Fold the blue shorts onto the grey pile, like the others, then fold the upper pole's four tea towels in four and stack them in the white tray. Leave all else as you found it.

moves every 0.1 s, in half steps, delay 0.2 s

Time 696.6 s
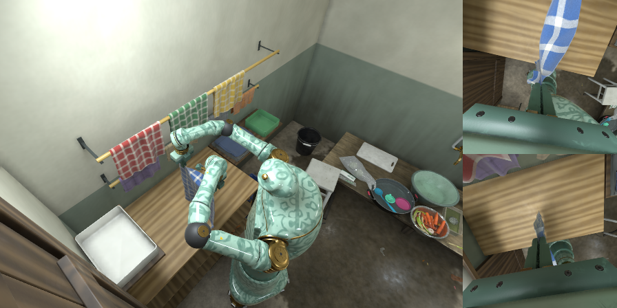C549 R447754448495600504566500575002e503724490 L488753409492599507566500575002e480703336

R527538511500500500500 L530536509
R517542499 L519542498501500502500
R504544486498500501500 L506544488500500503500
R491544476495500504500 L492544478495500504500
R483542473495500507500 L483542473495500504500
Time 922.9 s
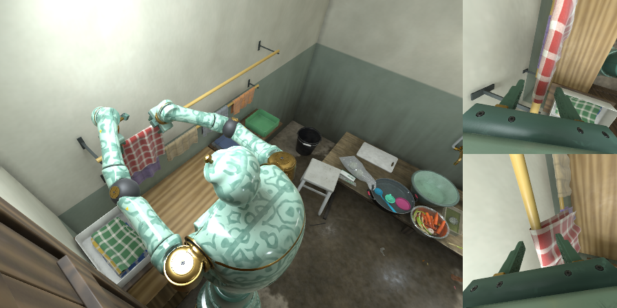C549 R415705469452577542558564449062e507691454 L380703429479596518573527437061e421675357

hold
L502498499
hold
hold
hold
L500500500
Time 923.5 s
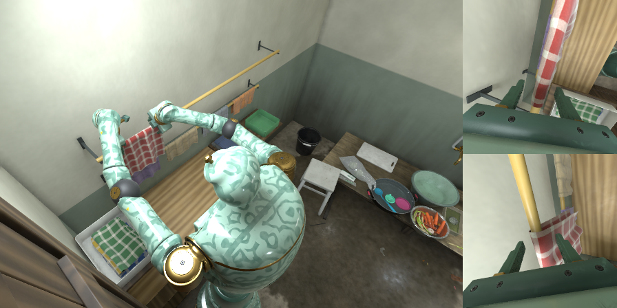C549 R415706470452577542558564449062e507692454 L380705429479596518573528437061e420676357

R500498500
hold
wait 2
R502500499500500500497 L500498500500500500497
hold
R502500499500500500497 L502498499500500500497
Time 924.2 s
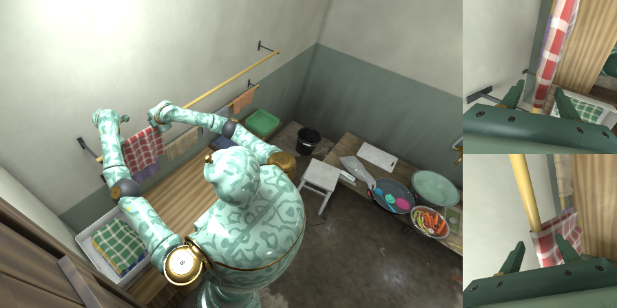C549 R414706470452577542558564449059e507692454 L380705429479596518573528437058e421676358

hold
R502498499500500500497 L500500497500500500497
hold
R500498500500500500497 L502500499500500500497
hold
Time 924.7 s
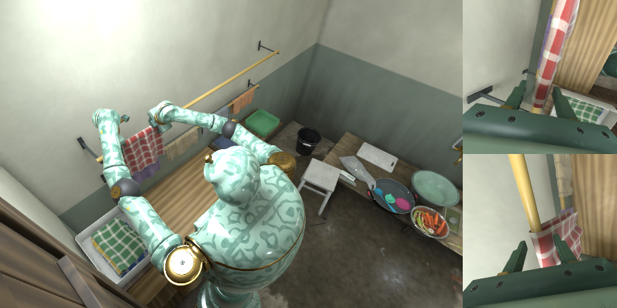C549 R415706470452577542558564449053e507692454 L380705429479596518573528437052e421676357

R502498499501500502497 L502498499500500500497
hold
R502500499500500500497 L500498500500500500497
hold
R500500497500500500497 L502498499500500500497
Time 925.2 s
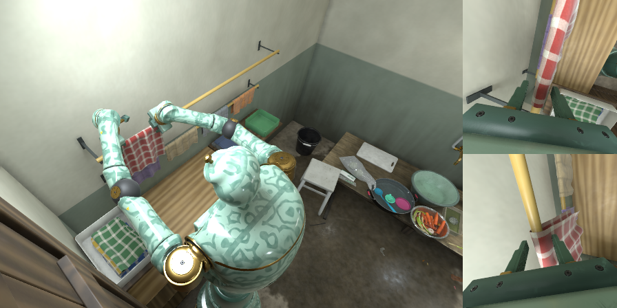C549 R415706470452577542557564449044e507692454 L380705429479596518573527437043e421676358

hold
R502498499500500500497 L502500499500500500497
hold
R500498500500500500497 L502500499500500500497
hold
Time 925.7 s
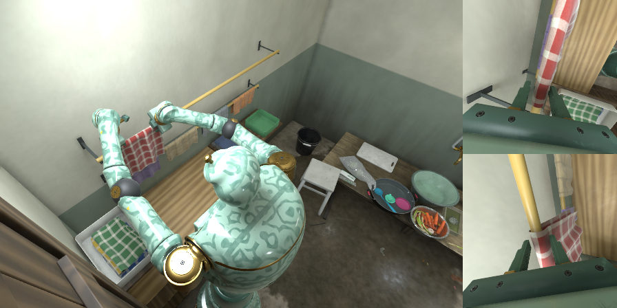C549 R414706470452577542558564449038e507692454 L380705429479596518573527437037e421676358

R502500499500500500497 L500498500500500500497
hold
R502498499500500500497 L502498499500500500497
hold
R500498500500500500497 L500498500500500500497
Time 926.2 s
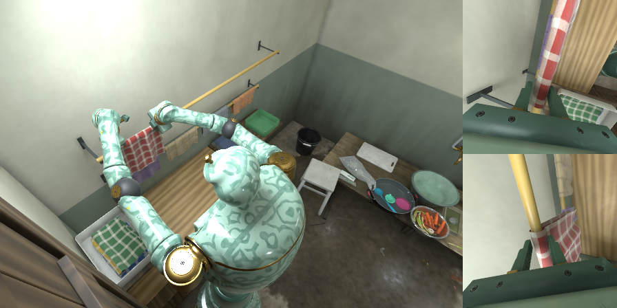C549 R414706470452577542558564449029e507692454 L380705429479596518573527437028e421675358

L500500500
R500500500500500500497 L500498500501500502497
hold
R500500500500500500497 L497500500500500500497
hold
